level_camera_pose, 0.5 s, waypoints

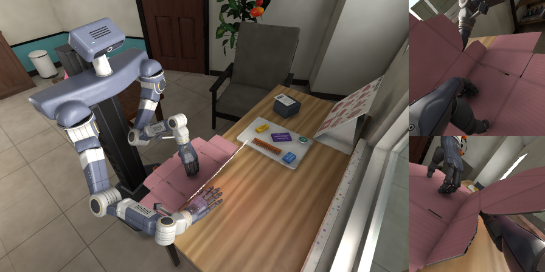R -29 840 414, 25 93 27, 62 -37 69, 29, tips 52 105 76, 27 143 97, 4 153 101, -18 145 98, -40 123 85. L -106 823 619, -2 100 3, -42 -4 91, 65, tips 15 -7 124, 21 -86 125, 4 -87 125, -12 -88 122, -27 -90 109. Base. Camera 1621, -2 70 71, 100 2 0
R493710354525593527562463569029t500500500i500500500m500500500r500500500l500500500 L473706405498600503458496591065t500500500i500500500m500500500r500500500l500500500 B500500500

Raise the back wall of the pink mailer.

R483708359517597520565474572028t502502497 L473709405496600507459492591070i501494501m500496502
